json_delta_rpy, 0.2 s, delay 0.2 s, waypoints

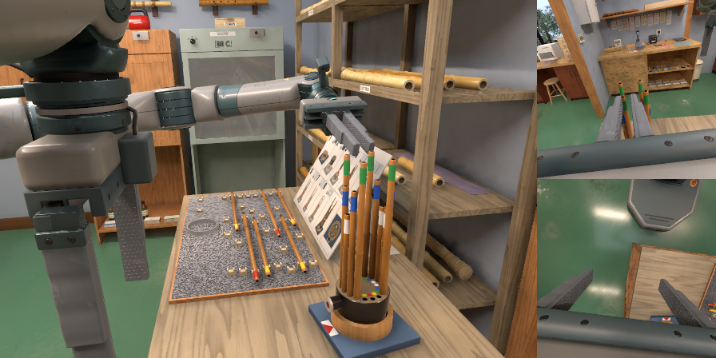R 469 -231 278, 0 0 -100, 0 100 0, 128. L 814 77 337, 8 -95 -30, -100 -8 -1, 17. Base. Camera 567 -526 489, 13 94 -31, 99 -14 -3

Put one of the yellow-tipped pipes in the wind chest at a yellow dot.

{"right": {"position": {"x": -0.1, "y": 0.5, "z": 0.1}, "rotation": {"roll": 0.0, "pitch": -0.1, "yaw": 0.0}}, "left": {"position": {"x": -18.8, "y": 29.1, "z": -38.8}, "rotation": {"roll": 20.5, "pitch": 1.4, "yaw": -0.6}, "grip": 0.14}, "base": {"forward": 0.0, "left": -0.4, "turn_left": 0.0}}
